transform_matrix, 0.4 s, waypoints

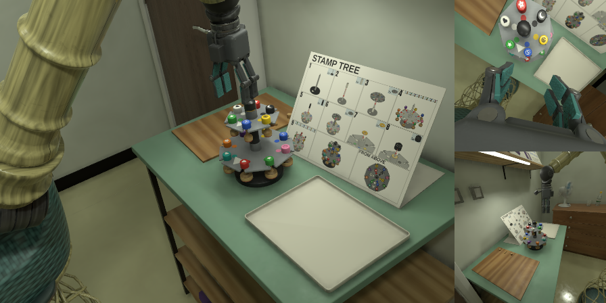R 615 -226 312, 1 0 -100, 12 -99 0, 70. Base. Camera -14 -983 779, 51 67 -54, 73 -67 -15
matrix: 0.993 0.120 0.006 0.615 0.120 -0.993 0.004 -0.226 0.006 -0.004 -1.000 0.312; gripper: 0.070
base: 0.000 0.000 0.000

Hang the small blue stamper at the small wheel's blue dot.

matrix: 0.993 0.121 -0.002 0.611 0.121 -0.993 0.000 -0.228 -0.002 0.000 -1.000 0.318
